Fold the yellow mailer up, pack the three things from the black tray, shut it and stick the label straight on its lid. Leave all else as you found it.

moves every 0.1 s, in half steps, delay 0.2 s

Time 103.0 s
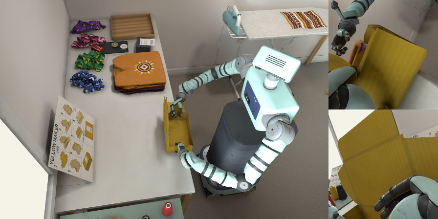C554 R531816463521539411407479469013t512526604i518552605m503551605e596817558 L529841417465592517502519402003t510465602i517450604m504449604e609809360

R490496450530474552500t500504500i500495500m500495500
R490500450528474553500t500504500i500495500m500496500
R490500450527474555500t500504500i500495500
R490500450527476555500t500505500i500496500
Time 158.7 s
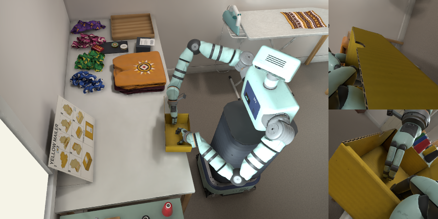C554 R526841472501600497502497400030t513517604i517560605m503561605e551745537 L533842440454589500508504400055t509494604i515427605m503427605e605812368

R500494500490498505500t503529489i499483494m500492498
R500494500489498507500
R502494501489500509500
R502492501490500512500
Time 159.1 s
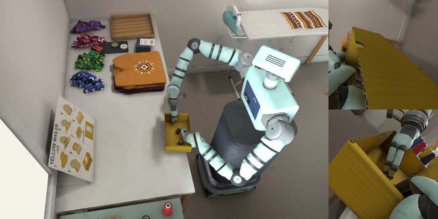C554 R526841473498600491503491400018t513523603i518554604m503555603e553748542 L533842440454589500507504400055t509495604i515428605m503427605e605812368

R500492500490500515500t503527489i500485495m501494498
R500492500490500518500m501494498
R502490501490498518500i500486495m500494499
R503490500490496518500t502525488i499487495m500494499
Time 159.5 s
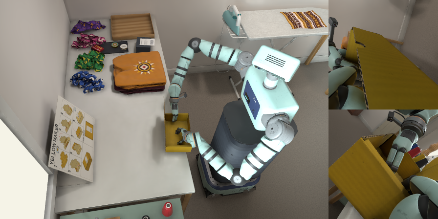C554 R526841474488598483505484401007t513529603i517548603m504550603e556753551 L533842440454589500508504400055t509495604i515428605m503427605e605812368

R503490500490498518500t502525488m500494498
R502490501489498519500t502526488i499485494m500493497
R502492501493498518500i499484493m500492497
R502492501497498513500t501527487m500492496
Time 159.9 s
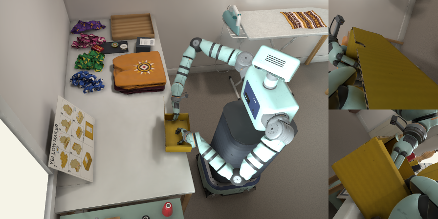C554 R526841475477595477508478403004t514531603i517547604m504548604e559758557 L533842440454589500508504400055t509495604i515428605m503427605e605812368

hold
hold
R502502501499500502500
R502510501
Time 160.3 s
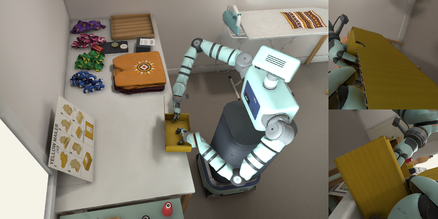C554 R526840475469591474511476403004t517530604i524546604m503547604e561761560 L533842440454589500508504400055t509494604i515427605m503427605e605812368

R502516501
R502524501t498528487i492484492m501492496
R502530501
R500534500t502528486i494486493m501493497
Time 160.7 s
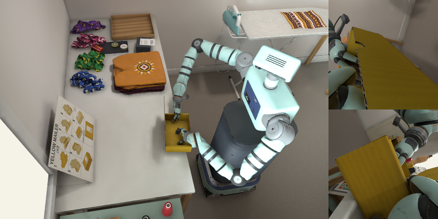C554 R526841475468591474511476403004t516530604i524546604m503547603e561762560 L533842440453588500508504400055t509494604i515427605m503427605e605812368

R497534500i496484492
hold
hold
hold
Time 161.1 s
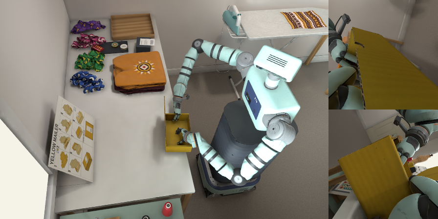C554 R526842475468591474510476403003t513531603i520547604m503547604e561763560 L533842440453588500508504400055t508494604i515427605m503427605e605812368

R497522500t503521491i499487494m500494497
R496514499t501507498i500496498m500498499
R496506499t500499500i501500500m500501500
R496500499t500499500i500501500
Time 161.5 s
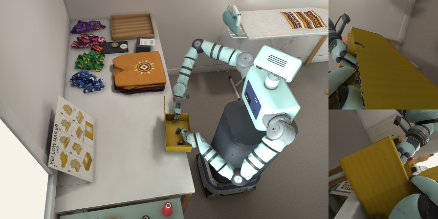C554 R526842475469592475510477403003t513531603i518547604m503548604e561762560 L533842440453588500508504400055t508494604i515427605m503427605e605812368

R497498500t500499500i500501500m500502500
Rt500499500i500502500m500502500
Rt499495500i500506500m500506500
R502492501t499487500i500514500m500511500
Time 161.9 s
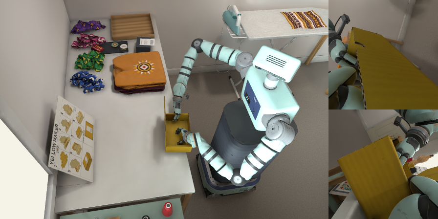C554 R526841475468591474511477403008t513528604i518549605m503549604e561762560 L533842440454589500508504400055t508494604i515427605m503427605e605812368

R509448502504500495500t499482501i500521500m500514501
R516402506509502489500t500487501i499517500m500512501
R512382510500504482500t500494500i499506500
R503384515487504475500i499499500
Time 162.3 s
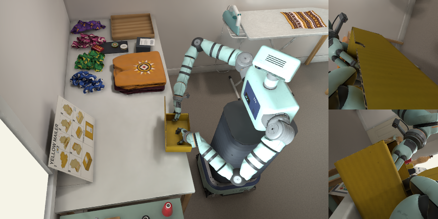C554 R527837475469592475511477403031t512517604i519563605m503560605e561757560 L533842440454589500507504400055t509495604i515427605m503427605e605812368

R487402521468502467500
R475420526451500458500
R470428529443502456500
R468428528440502456500
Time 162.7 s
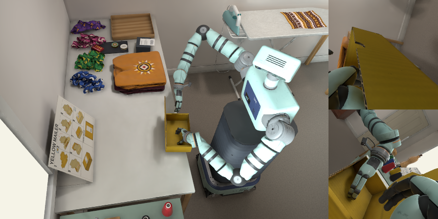C554 R528813478484593467504467406043t512512604i517569605m503567605e566741565 L533842440453589500507504400054t509494604i515427605m503427605e605812368

R468430525439502458500
R468434522440504456500
R463452513449508451500
R456474496457510445500e477536475
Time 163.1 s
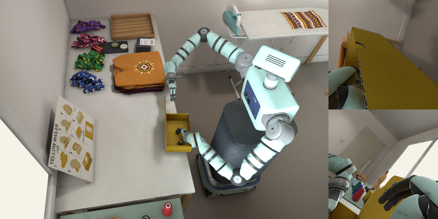C554 R522797483511571431486432428043t512511604i517568605m503567605e569750570 L533842440454589500507504400055t509495604i515427605m503427605e605812368

R457490471467512446500
R460502445479510453500
R475502418490506475500
R493498404496504502500
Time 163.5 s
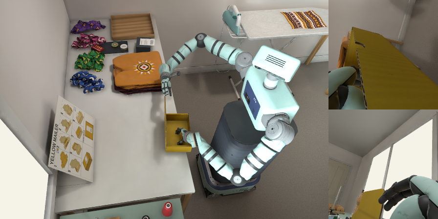C554 R513789480528536411450426454043t512511604i517568605m503567605e563759563 L533842440454589500507504400055t509495604i515428605m503427605e605812368

R505494430500502534500 Lt504496500
R510490469499500560500m501500500 Lt505491501i503502501m500502500
R516490487498500570500i500505501
R519492493500500571500i500505501 Lt505491501
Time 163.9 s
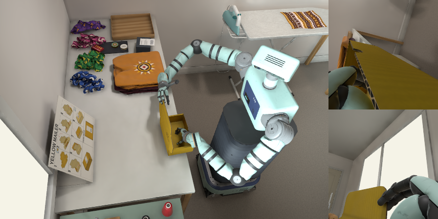C554 R511789467524535409453423458042t512511604i518564605m502568605e560763558 L532842440454589500508504400057t508498604i514429605m503427605e605812367

R520496498500500571500i500504500m502500500e503506503 Lt505493500
R518498500500500571500i500503500 Lt505492500
R518500500500498571500i500501500
R521504500500498571500 Lt505494501i504502501
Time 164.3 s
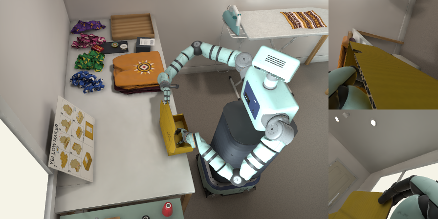C554 R514788465503541409499409459044t512511604i518569606m503567605e561765559 L532842439453588500508504400055t508496604i514428605m503429605e605812367

R523506498498500570500i500499500 Lt505495501i504501500m500499500
R520508498499500572500 Lt505496501
R518510497499498572500 Li504500500
R517514496500498571500t493500501i500499500 Lt505496501
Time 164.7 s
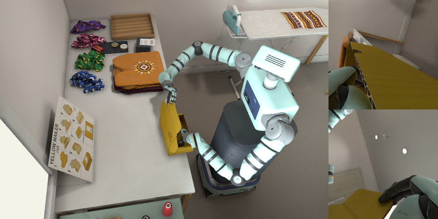C554 R518788465482536408546420460044t516511604i518569606m503567605e563768561 L532842440453588501508505400054t508496604i514429605m503429605e605812367

R514516496501500572500e505504507 Lt505497501i504499501
R511516496500500574500t491499500
R510516495500500574500t490498500m501502501
R505518497501500572500t491497499m501503501 Lt505494500i504501500
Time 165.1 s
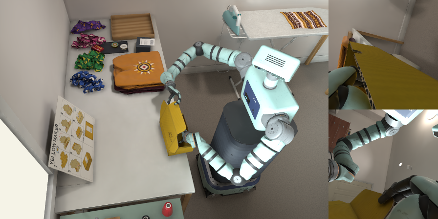C554 R521791466466518408583460461041t517513605i518568606m503566605e565771564 L532842440453588500508504400055t507496604i514429605m503428605e605812368

R504520498501500572500t492496499m501504501 Lt505493500i504502500m500501500
R503520497500500571500t493495499 Lt505492500
R500518497499500572500 Lt505494501
R498514499500500568500t493496499m502504500 Lt505495501i504501501m501500500
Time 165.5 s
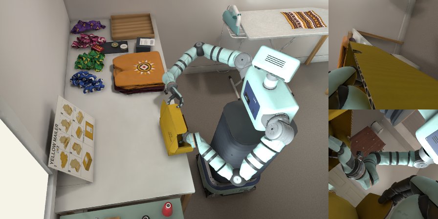C554 R522795465462499408592503462041t513513605i518568606m503566605e566773565 L532842440453588500508504400055t507496604i514428604m503428605e605812368

R498506499500500543500 Lt505496501
R500500497t490495500m502505500 Li504500501m500499500
R500498497502500504500t489494500 Lt505497501
Rt488494500
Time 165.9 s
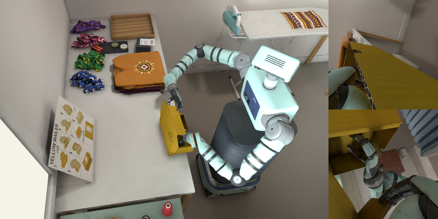C554 R522798465466481408582541461042t516513604i518568606m504567605e568776565 L532842440453588500508504400055t507496604i514429605m504429605e605812367

Rt488494499m501504500
Rt487494499 Lt505496500
L501498498500500500500t505494500i504501501m500501500
Rt486494498
R501496498
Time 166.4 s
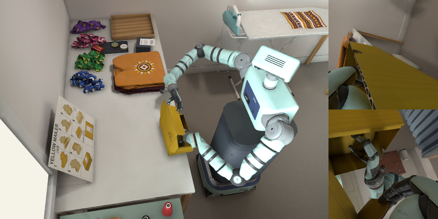C554 R522798465466481408582542461043t516512605i518568606m504568605e568776565 L532842440453588500508504400055t507496604i514429605m503428605e605812367

hold
Rt490494499
L503496500500500500500
hold
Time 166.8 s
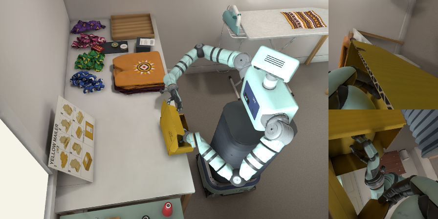C554 R522798465466481408582542461044t512511604i518568606m504568605e568776565 L532841440453588500508505400052t510493604i517428605m503429605e605812367

hold
Rt501500500m500500501
Rt508504501m499497500 L501498498
R503498503t509500501i500504500m499502500
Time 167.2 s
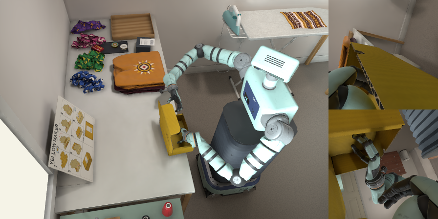C554 R522798465466481408582542462051t503506603i518568606m505571605e568776565 L532841440453588500508505400048t512490604i518430606m503429605e605812367

R496498541t506494501i500509500m499507500 Lt501501500i500499500m500499500
R488498587m500508500 Lt501504500i500497500m500497500
R490498597500506482500 Lt500507500i500495500m500496500
R495498580501514459500t501498500 Lm500496500
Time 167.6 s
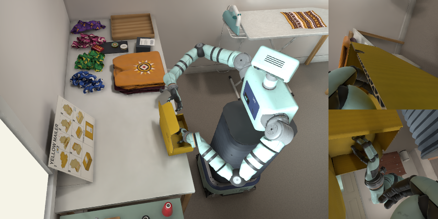C554 R521798469466481408582543461053t511506605i518572606m504572606e569775567 L532841439453588500508505400049t512490604i518429606m503429605e605812367

R500498561500518445500
R502496547501520440500 L501496498
R503496542501522440500 L503470497499486489500
R505496541500522439500 L507438495501470477500
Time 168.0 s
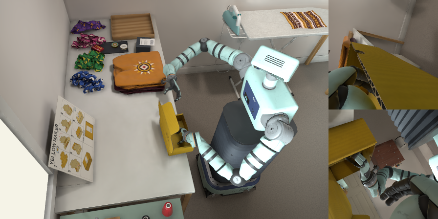C554 R519798487455493411586521454063t512502605i518577606m504577606e576771576 L532841440453588500508505400059t512496604i518425606m503424605e605812367

R503496542500520439500e518468518 L520418504504472474500
R502496541501520440500 L538412517504486474500
R499496538501522440500 L560430528501502477500
R500496534500526442500 L581460535499514483500
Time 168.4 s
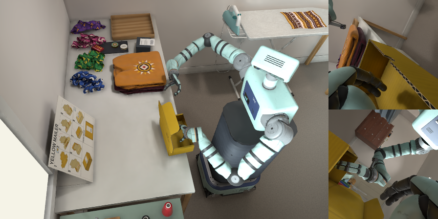C554 R518799497443518420578482440063t513501605i518577606m504577606e581765581 L534830440465594495524504403060t512497604i518425606m503424605e600807366

R502494525497532445500 L585494536498520487500e498502506
R502494513499538449500 L579524534497522492500
R500494503499544455500 L544556519498516496500
R500492494498550459500 L500580503
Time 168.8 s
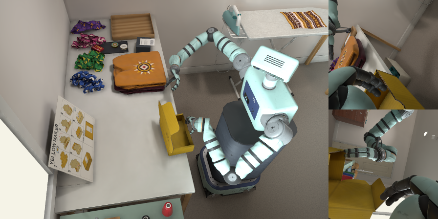C554 R518799505442544432550453427063t513501605i518577606m504577606e587758585 L550822447477597497518501402060t512497604i518425606m503424605e596802366

R498494490498552462500 L467562493
R498494490497552463500 L451524487
R501494490499544467500 L449502488500502500500
R503496490501532474500 L455496488
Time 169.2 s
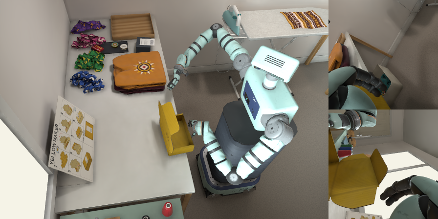C554 R517799505439566456497442418063t513501605i518577606m504577606e593754588 L550836449479598497511500401060t512497604i518425606m503424605e599808369

R504496493500526479500 L457496489e485494514
R501496498500530479500 L455496488502502501500
R497494497501540472500 L444498486
R495494493500550466500 L428498483500502500500
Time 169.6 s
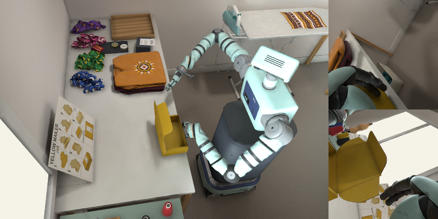C554 R517799504445578471465446423063t513501605i518577606m504577606e597772589 L539836446480598498509499400060t513497604i518425606m503424605e595806371

R494492492500554463500 L420498479499504502500
R492492491500554463500 L422496480
R494492492501552462500 L422496480500502503500
R495492490500552460500 L422496480500502503500
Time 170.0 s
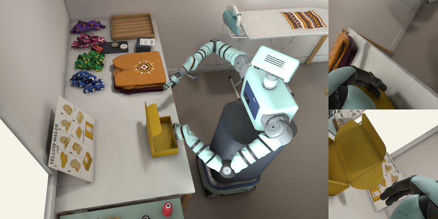C554 R516799504460591488427461443063t513501605i518577606m504578606e589782582 L523836443480598498506500400060t513497604i518425606m503424605e587800377

R494494492500552460500 L422496480499504502500
R494494495501552462500 L431496483
R494494495501552462500 L461496490
R495494496500546466500 L497486497
